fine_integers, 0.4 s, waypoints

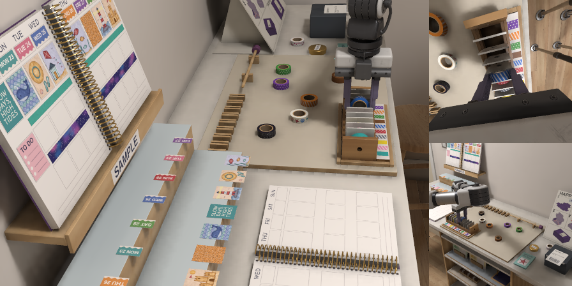R 568 65 82, 0 1 -100, -99 -16 0, 41. Camera 442 1105 647, 35 -77 -53, -93 -37 -8
56815,6471,8160,-23923,20271,139,4103

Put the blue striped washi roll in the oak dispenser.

56821,6479,6245,-23933,20284,109,3907
